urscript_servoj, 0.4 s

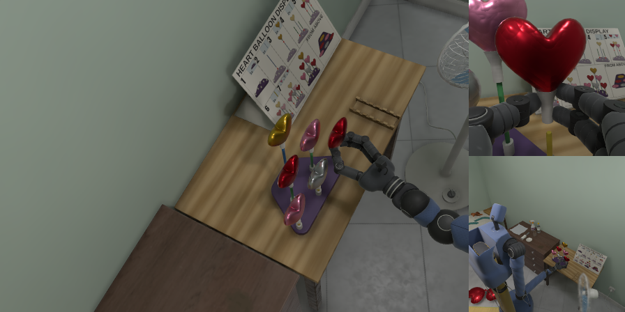R joints -14 9 -3 98 18 3 105, 737 -382 137, 97 -23 -2, -23 -97 -10, 13, tips 0 -18 175, 15 18 178, -15 16 177. Torso joints 923. Base. Camera 434 237 1526, 35 -29 -89, -83 -54 -16
servoj([-0.2518, 0.1605, -0.0579, 1.7142, 0.3216, 0.0549, 1.8320])
rq_move(234)
set_thumb([0.000, -0.018, 0.175])
set_index([0.015, 0.018, 0.178])
set_middle([-0.015, 0.016, 0.177])
set_torso([0.923])
set_base([0.000, 0.000, 0.0000])

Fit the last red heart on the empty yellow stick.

servoj([-0.2488, 0.1599, -0.0582, 1.7088, 0.3210, 0.0565, 1.8315])
rq_move(255)
set_thumb([0.000, 0.008, 0.163])
set_index([0.015, -0.005, 0.168])
set_middle([-0.015, -0.001, 0.170])
set_base([0.000, 0.000, -0.0002])
